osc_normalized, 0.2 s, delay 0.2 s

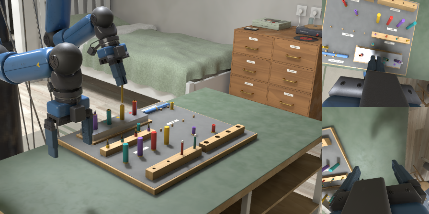R 611 -187 975, 0 0 -100, 0 -100 0, 94. L 387 191 1007, 42 0 -91, 0 -100 0, 6. Base. Camera 1453 -784 1474, -63 69 -36, 73 68 3

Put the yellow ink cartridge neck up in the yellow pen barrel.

[0.000, 0.000, 0.000, 0.000, 0.000, 0.000, -1.00, -0.003, -0.001, -0.033, 0.000, 0.000, 0.000, 1.00, 0.000, 0.000, 0.000]
